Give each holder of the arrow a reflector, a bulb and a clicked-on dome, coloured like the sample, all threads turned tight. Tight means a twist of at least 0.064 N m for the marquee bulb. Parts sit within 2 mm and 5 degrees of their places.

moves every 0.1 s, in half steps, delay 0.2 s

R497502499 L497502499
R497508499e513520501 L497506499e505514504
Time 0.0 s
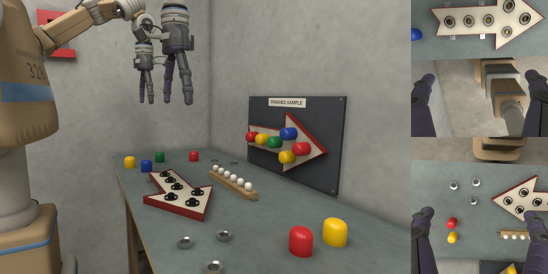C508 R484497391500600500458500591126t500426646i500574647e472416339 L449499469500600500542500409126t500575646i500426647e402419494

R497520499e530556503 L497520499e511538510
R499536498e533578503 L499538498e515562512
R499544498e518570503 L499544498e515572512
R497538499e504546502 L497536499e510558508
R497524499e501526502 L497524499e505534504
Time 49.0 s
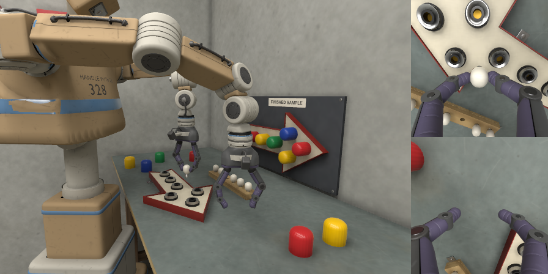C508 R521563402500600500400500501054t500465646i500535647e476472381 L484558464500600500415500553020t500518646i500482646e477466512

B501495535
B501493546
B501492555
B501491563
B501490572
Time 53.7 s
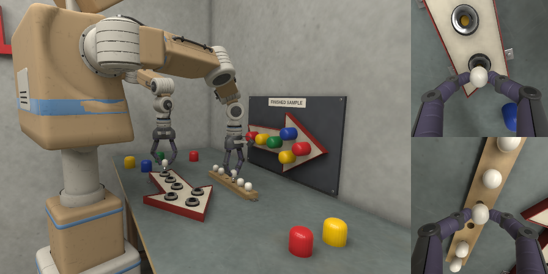C508 R527568485500600500428500430020t500482646i500519646e507476440 L457563505500600500402500482020t500518645i500481647e421470535

R457480461498412501500
R451486455498404501500
R447490453500402500500
R445494454500400500500
R445498454498396501500
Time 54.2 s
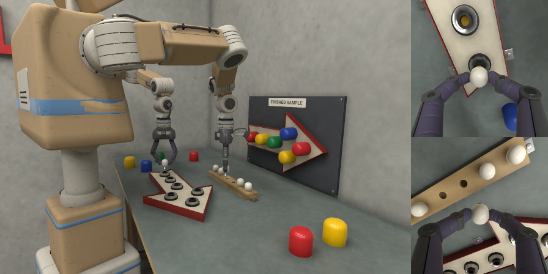C508 R517561477501600500498500400020t500482646i500519646e514464431 L457563505500600500402500482020t500518645i500481647e421470535

R445502454498396501500
R447502453498396501500e507484484
R447502453498396501500e506490487
R449504456499400503500e509502485
R455506462499404503500e509506487 L497502499
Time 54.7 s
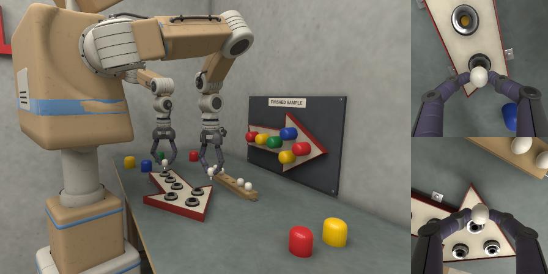C508 R502561464501600500585499448020t500482646i500519646e517456425 L457563505500600500402500482020t500518645i500481647e421470535

R461508468500408500500e500502500
R470510474500412500500e496494505
R478512481500422500500
R489508490498452501500
hold
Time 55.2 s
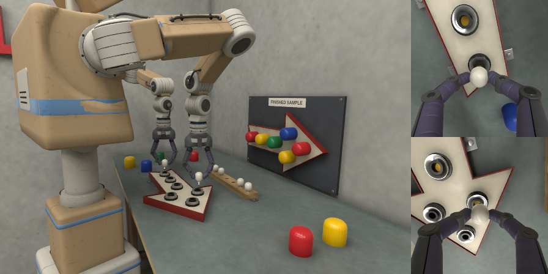C508 R493563456500600500597500526020t500482646i500519646e517456424 L457563505500600500402500482020t500518645i500481647e421470535

hold
R499502498
R499504498
R499512498 L498506501
R499520498502500499500 L498510501
R499518498 L498512501
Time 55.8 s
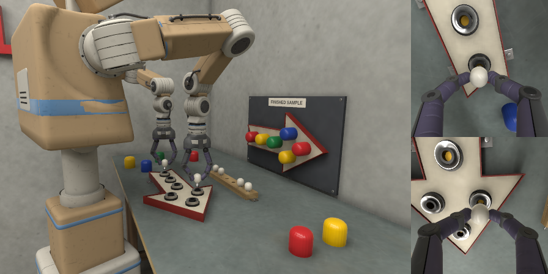C508 R493563456499600500594501533020t500482646i500519646e517456424 L457563505500600500402500482020t500518645i500481647e421470535

R498514497 L497512499
R497512499 L497512499
R497510499 L497512499
R499506498 L497510499
L497510499
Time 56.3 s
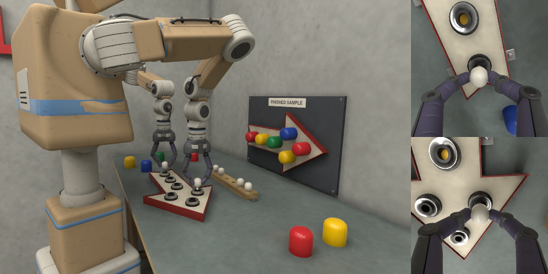C508 R493568456500600500594500533020t500483646i500519646e517460425 L457566506500600500402500482020t500518645i500481647e421472535

hold
L497504499
hold
hold
R497504499500550500500e510526489 L499504498500550500500
R497504499500600500500 L499504498500600500500
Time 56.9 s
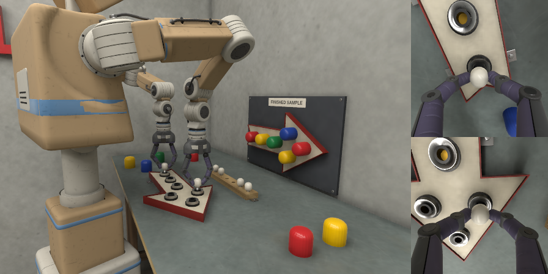C508 R493568456500600500594500533020t500483646i500519646e517460425 L457567506500600500402500482020t500518646i500482646e421473535

R499504498500622500500 L499502498500622500500e507470489
R499504498500624500500 L499502498500624500500
R499504498500628500500 L499504498500628500500
R499504498500624500500 L499504498500624500500e508476483
R499504498498628501500 L499504498500626500500
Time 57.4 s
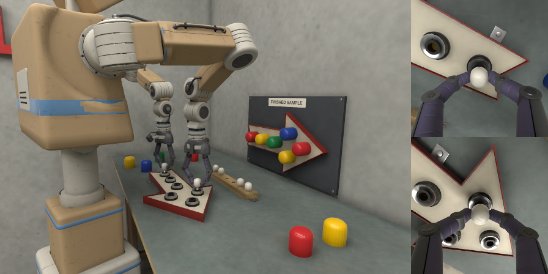C508 R493568456500600501585500447020t500483646i500519646e520465422 L457567506500600500425500566020t500518646i500482646e422468533

R499504498498628501500 L499504498500626500500
R501504497500626500500 L499502498500624500500
R501504497500626500500 L499502498500624500500e503498493
R498504497500626500500e500508500 L499504498502624499500e502506496
R498502497498626501500 L499502498500624500500e502504496
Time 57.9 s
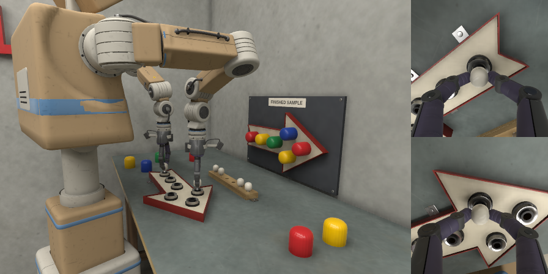C508 R493568456500600501489501401020t500482646i500519646e521470420 L457568506500600500526500596020t500518646i500482646e424461530

R498502497498624501500 L498502497500624500500e502504496
R498504497500626500500 L498502497500626500500e499506503
R498502497500626500500 L496502498502626499500e500502500
R498502497498624501500 L496502498500622500500e500498500
R498502497498626501500e501506497 L497502499500626500500e500502500
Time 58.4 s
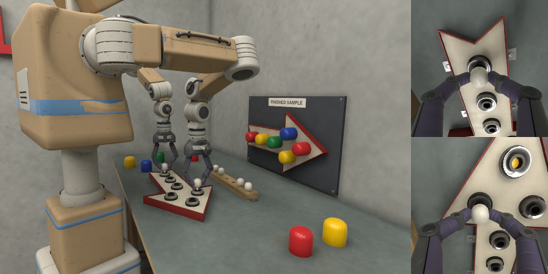C508 R493568456500600501403501477020t500482646i500519646e522474419 L457568505500600500600500507020t500518646i500482646e424462530

R498502497500624500500 L497502499500624500500e499504503
R498502497500626500500e501492502 L497502499500626500500e502500499
R498502497501624502500 L497502499500624500500e500498500
R496502498501622502500 L497502499499622498500e501498497
R496502498501626502500e499498503 L497502499499624498500e500500500
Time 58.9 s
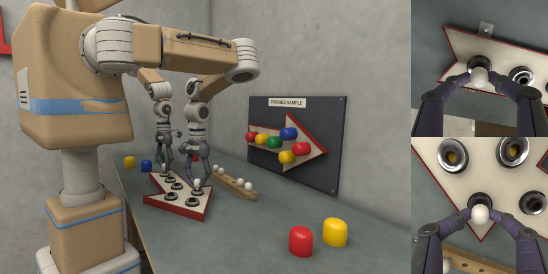C508 R494568456500600500429500571020t500483646i500519646e522475419 L457568505500600500559501419020t500518646i500482646e424462529

R496502498500626500500 L497502499500624500500
R497502499498616501500e500504500 L497502499500616500500
R497502499501572502500 L499502498500574500500
R497502499500528500500
hold
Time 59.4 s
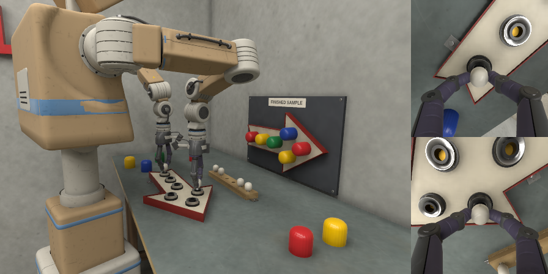C508 R493568455500600500528500596020t500483646i500519646e522475418 L457568505500600500458500409020t500518646i500482646e425459528

L497502499500500500500
Rt500508497i500488497 L497502499500502500500t500492497i500511496
R497502499500502500500t500503499i500496499 Lt500497499i500504499
R497502499500504500500t500499500i500501500 L499502498500504500500t500501500i500499500
R497502499500504500500t500497500i500503500 L499502498500506500500t500503500i500497500
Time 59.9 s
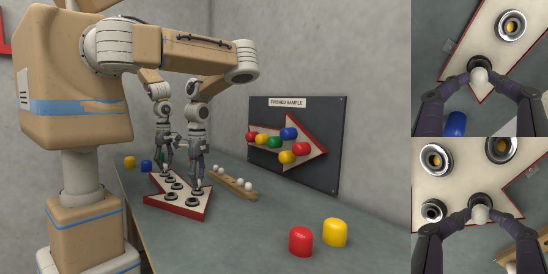C508 R493568455500600500533500594020t500483646i500519646e522475418 L457568505500600500452500412020t500518646i500481646e425459527

R499502498502498499500t500496500i500504500 L497502499500498500500t500504500i500496500
R499502498502456499500 L497500499500456500500
R498502501500410500500t500497500i500501500e499484506 L499500498500410500500t500503500
R498500501500386500500t500497500 L500500500500384500500
R498500501500384500500 L498502501500380500500
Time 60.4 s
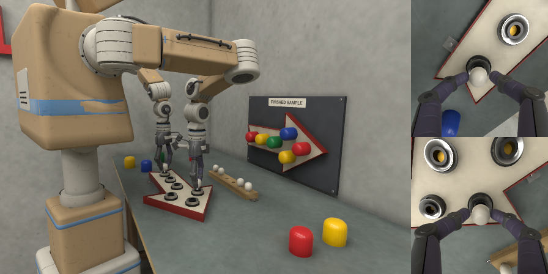C508 R493568455500600500515500599029t500478646i500524647e522475418 L457568505500600500470500405029t500522646i500477646e425459528

R498500501500384500500i500501500 L498500501500380500500t500501500
R499502498499382498500e495482510 L498502501502380499500
R499502498499380498500 L499502498502380499500
R497500499500382500500 L499502498500382500500
R497502499500384500500 L497502499500382500500
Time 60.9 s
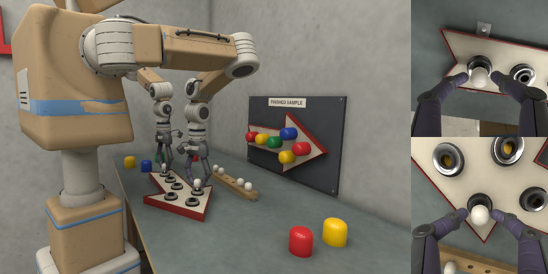C508 R493568455500600500421500561032t500476646i500524647e521471420 L457568505500600500570500429031t500524646i500477646e423466533

R499502498502382499500e494482509 L497502499500382500500
R499500498502382499500 L499502498500380500500
R497500499500382500500 L499500498500380500500
R497502499500380500500 L497502499500378500500e498510504
R497500499500380500500 L497502499500380500500
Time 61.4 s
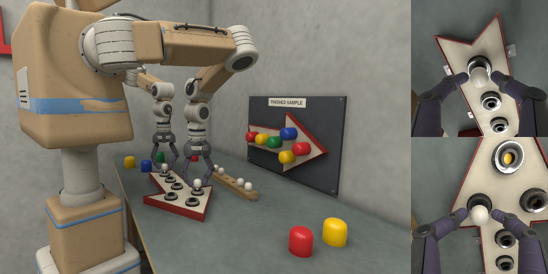C508 R493568455500600500408500462032t500476646i500524647e520466422 L457568505500600500596500527031t500524646i500477646e421473535

R499500498500380500500 L497500499500380500500e503500498
R500500500502380499500e499496503 L500500500500378500500e502498499
R499502498502380499500 L499502498500378500500e504494495
R496502498500382500500e502506499 L496502498500380500500e503498498
R497500499499382498500 L497500499500382500500e502500499
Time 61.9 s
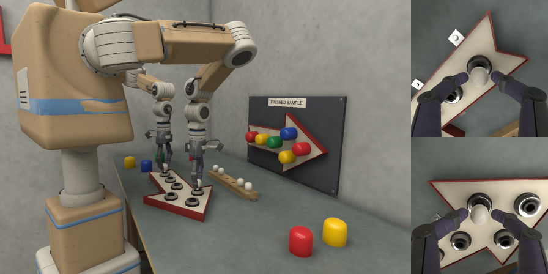C508 R493568455500600500501500400032t500476646i500524647e519464423 L457568505500600500510500600031t500524646i500477646e421475536

R499502498502382499500 L497502499500382500500e500504500
R498500501502382499500e504506495 L500500500500380500500e498506501
R499500498500382500500 L499502498500380500500e498502501
R499502498499382498500 L497502499500380500500e500500500
R497500499500380500500 L497500499500380500500e498496501
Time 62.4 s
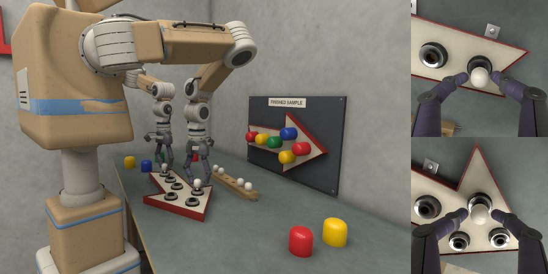C508 R493568456500600500582500443032t500476646i500524647e519464423 L457568505500600500424500565031t500524646i500477646e421475536

R498500501500384500500 L500500500500382500500
R499502498500390500500 L499502498500388500500e495514503
R499500498500428500500 L497502499500426500500
R497502499500472500500
L499502498500496500500
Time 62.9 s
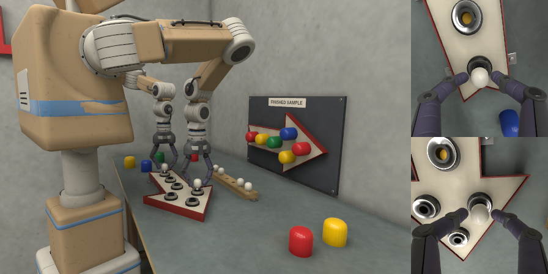C508 R493568456500600500590500543032t500476646i500524647e517460425 L457568505500600500406500465031t500524646i500477646e420477536

hold
R499500498
hold
L498500501
R500500500
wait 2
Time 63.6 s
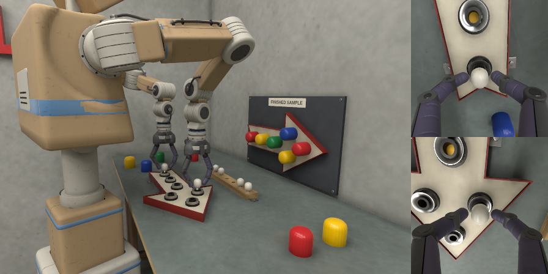C508 R493568455500600500589500545032t500476646i500524647e517460425 L457568506500600500407500463031t500524646i500477646e420477536

L497502499
hold
Rt500504500i500495500 Lt500496500i500505500
R497502499502504499500 L497500499499502498500
R497502499502506499500t500504500i500495500 L497500499501506497500t500496500
R497500499500506500500t500504500i500495500 L499502498502506499500t500496500i500505500
R497500499500530500500t500502500i500495500 L499502498500530500500t500501500i500501500
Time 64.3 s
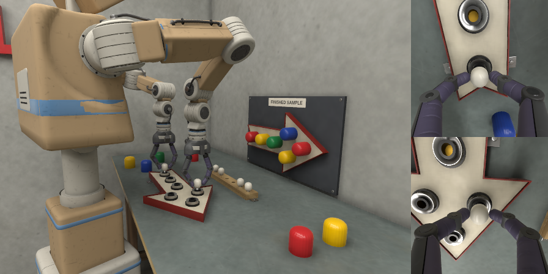C508 R493568456500600500590500543025t500479646i500520647e518461425 L457568506500600500406500465024t500521646i500480647e420477537

R497502499500574500500t500503499i500494498 L499502498500574500500t500497499i500507498
R497502499500606500500t500507497i500488495 L497502499500608500500t500492497i500512495
R500502500500616500500t500510496i500483493 L497500499500618500500t500489496i500516493e507470493
R497502499501618502500i500484494 L497500499500618500500i500515494
R497500499500620500500t500511496i500484494 L497500499500618500500t500490497i500516494
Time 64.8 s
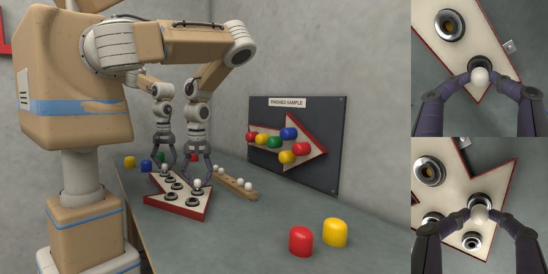C508 R493568456500600500599500488021t500481646i500519646e518463424 L457568506500600500402500521021t500519645i500482646e421475536

R497500499500620500500 L497500499500620500500
R498500501500618500500 L497500499500620500500
R500500500500618500500e504510495 L497500499502618499500e508470486
R500500500500620500500 L497500499502620499500
R499500498500622500500 L497500499500620500500
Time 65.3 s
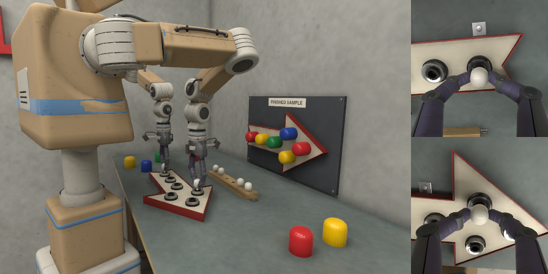C508 R493568456500600500537500407021t500481645i500518646e520468421 L457568505500600500472500596020t500519646i500482646e422468534

R499500498500620500500 L497500499500620500500
R499500498500618500500 L497500499500618500500
R500500500500620500500e501512497 L497500499500620500500e501494497
R499500498500622500500 L498502501500620500500e500502500
R499500498500620500500 L498502501502620499500e500500500
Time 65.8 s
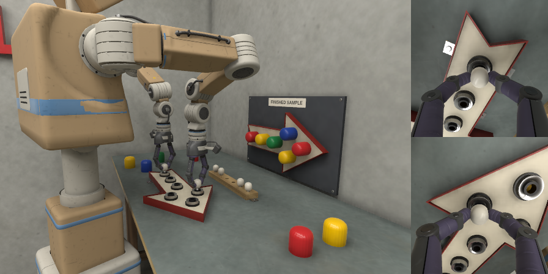C508 R493569456500600500435500424021t500481645i500518646e521472419 L457568505500600500571500570020t500519646i500482646e424462530

R499500498500618500500 L498500501502618499500e500500500
R499500498498622501500 L498500501502622499500e500504500
R497500499498620501500e499496503 L498502501500620500500e499502503
R499500498500620500500 L498500501500620500500e500500500
R497500499500620500500 L498500501500620500500e500498500
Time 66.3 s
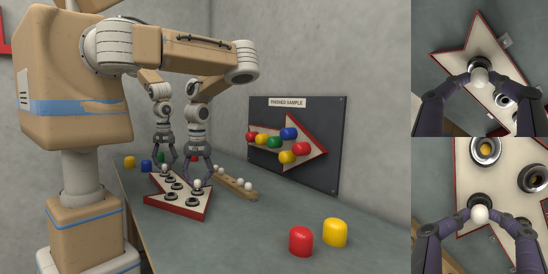C508 R493569456500600500405500532021t500481645i500518646e522475419 L457568505500600500592500460020t500519646i500482646e424462530

R497500499501622502500e501500497 L498502501502622499500e500500500
R497500499501622502500e500492500 L499502498502622499500e499502503
R497500499500620500500 L499500498500620500500e500502500
R497500499500620500500 L500500500500620500500e500500500
R497500499500618500500e501508497 L499500498500618500500
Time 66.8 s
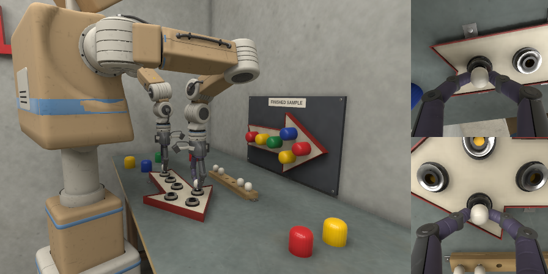C508 R493569456500600500484500599020t500481645i500518646e522475419 L457568506500600500507500400020t500519646i500482646e424462530

R497500499501594502500e499490503 L497500499500594500500
R497500499500550500500 L497500499500550500500
R497500499500516500500
R497500499500502500500 L497500499500502500500
hold
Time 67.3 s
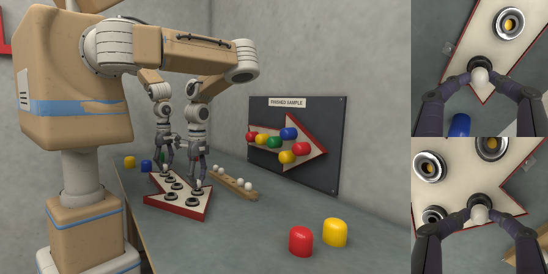C508 R493569456500600500546500589020t500481645i500518646e522475419 L457568506500600500446500416020t500519646i500482646e425460528

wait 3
R496500500
hold
hold
R496500500500502500500t500505498i500492497 L499500498500502500500t500495498i500508498
R496500500500504500500t500501500i500499500 L499500498500504500500t500501500i500501500
R497500499500506500500t500498500i500502500 L497500499499506498500t500502500i500498500
R497500499500498500500t500496500i500504500 L497502499499498498500t500504500i500496500
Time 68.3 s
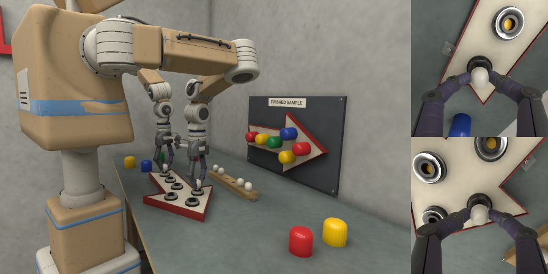C508 R493569456500600500547500588021t500481645i500518646e521475419 L457568506500600500446500416020t500519646i500482646e425460528

R497500499500454500500 L497502499500454500500
R498502501502408499500t500498500 L499502498500408500500
R500502500502382499500t500499500i500502500e497484507 L498500501500384500500i500498500
R499502498499380498500 L498500501500380500500t500501500i500498500
R497500499500380500500t500499500 L497502499500380500500
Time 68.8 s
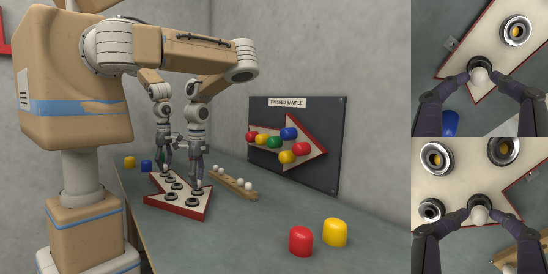C508 R493569456500600500519500598029t500477646i500523647e521474419 L457568505500600500474500404029t500523646i500478647e424462530

R497500499500378500500 L499502498500378500500
R499500498500380500500e496480509 L499502498500380500500
R499500498499378498500 L499502498500378500500
R499502498499376498500 L497502499500376500500
R497502499500376500500 L497500499500376500500
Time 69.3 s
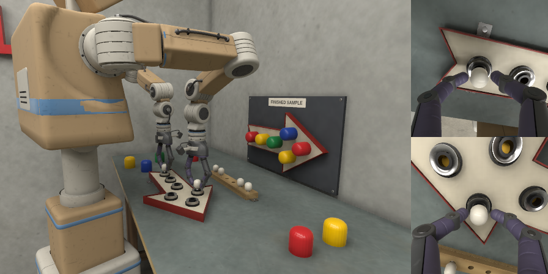C508 R493569456500600500422500563031t500476646i500524647e521470421 L457568505500600500573499431031t500524646i500476647e422469534

R497500499500376500500e495482508 L497500499500378500500
R499500498502380499500 L497502499500380500500e502508499
R499500498502382499500 L499502498500380500500
R497500499500378500500e499496506 L499500498500378500500e502498499
R497502499499376498500 L497502499498378501500
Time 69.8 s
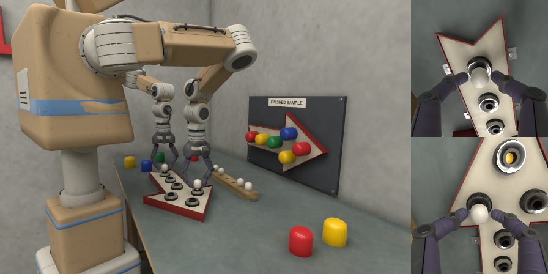C508 R493569456500600500409500459031t500476646i500524647e519465423 L457569506501600500594499534031t500524646i500476647e420476536

R497502499500380500500 L499500498500380500500e500500500
R499500498500378500500e504502495 L497502499500378500500e500498500
R499500498502380499500 L499500498500380500500e504494495
R500502500502380499500e501500502 L500500500498380501500e502498499
R497502499500380500500e500504500 L497502499500380500500e498502501
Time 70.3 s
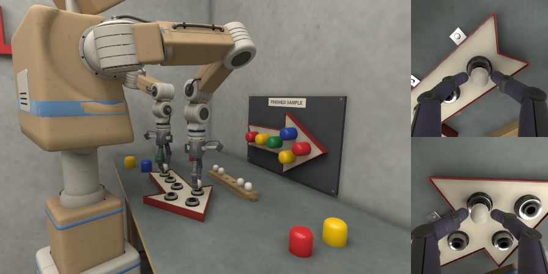C508 R493569456500600500496500400031t500476646i500524647e519464424 L457568506501600500512500599031t500524646i500476647e420476536

R497502499500378500500 L497502499500378500500e500498500
R499500498502376499500e500502500 L499500498500376500500e498502501
R499500498502380499500 L497500499500380500500e500500500
R499502498500378500500 L497502499500378500500e498504501
R497500499499380498500 L499502498500380500500
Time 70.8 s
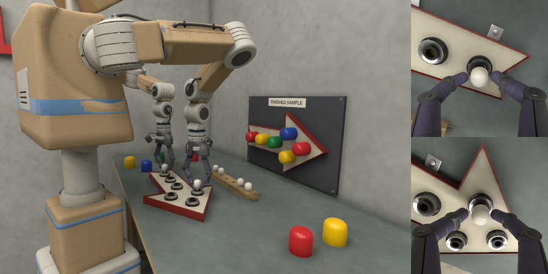C508 R493569456500600500587500450031t500476646i500524647e519464424 L457568506500600500418500557031t500524646i500476647e421476536

R498500501502388499500 L497502499499386498500e498504504
R499502498500426500500 L497502499499426498500
R499502498500470500500 L497500499500470500500
hold
hold
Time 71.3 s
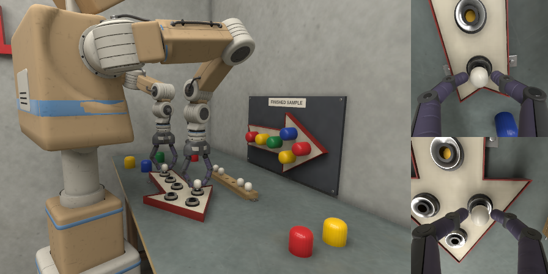C508 R493569456500600500590500544031t500476646i500524647e517461425 L457568505500600500407500463031t500524646i500476647e420477536

hold
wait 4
R499502498500502500500t500504500i500495500 L500502500500504500500t500495500i500505500
R499502498500504500500 L500502500500506500500
R499500498500506500500i500495500 L499500498500506500500i500505500
R499500498500514500500t500504500i500495500 L499500498500512500500t500501500i500505500
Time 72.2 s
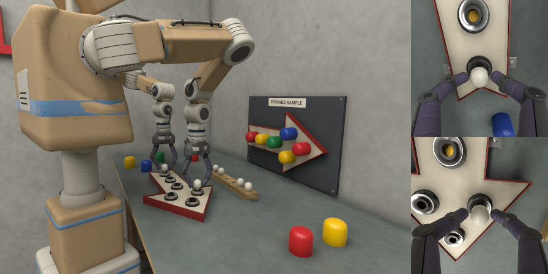C508 R493569456500600500590500544028t500478646i500522647e518461425 L457569506500600500407500464028t500522646i500478647e420477536

R499502498500552500500i500499500 L499502498500550500500t500501500i500502500
R497502499500592500500t500499500i500499499 L497502499500592500500t500495499i500506498e504478495
R498502501500614500500t500503499i500493497 L496502498500616500500t500490497i500511496
R500502500500618500500t500507497i500486495 L497500499500618500500t500488496i500517493
R499502498500618500500t500511496i500483494 L499502498500618500500e507472489
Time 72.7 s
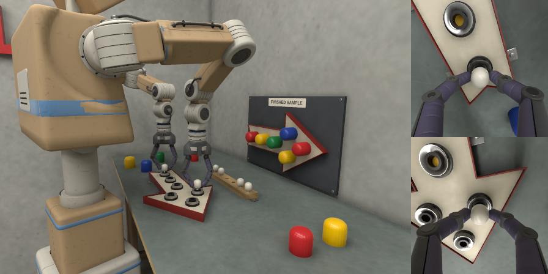C508 R493569456500600500600500498023t500480646i500520647e519464424 L457568506500600500401500510022t500520646i500481647e421473535

R497500499500620500500 L499500498500620500500t500490496i500517493
R497500499500620500500 L497500499500620500500
R497502499500622500500 L497500499500622500500
R497502499500622500500 L497500499500622500500e508470483
R497500499500622500500 L497500499500620500500
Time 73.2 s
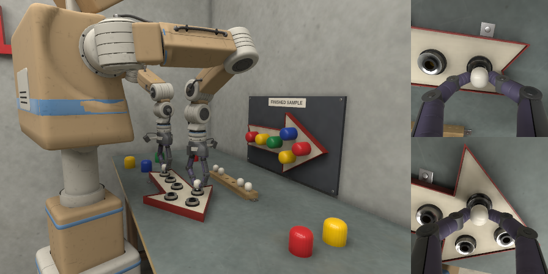C508 R493569456500600500556500417020t500481645i500518646e520468422 L457569506500600500451500587020t500519645i500482646e423468533

R497500499500618500500 L497500499500618500500e503486493
R498500501500618500500 L497500499500618500500
R498502501500622500500 L497500499500622500500e500496500
R498500501500620500500 L497500499500620500500e497502507
R497500499500618500500e501510497 L498500501499618498500e498504504
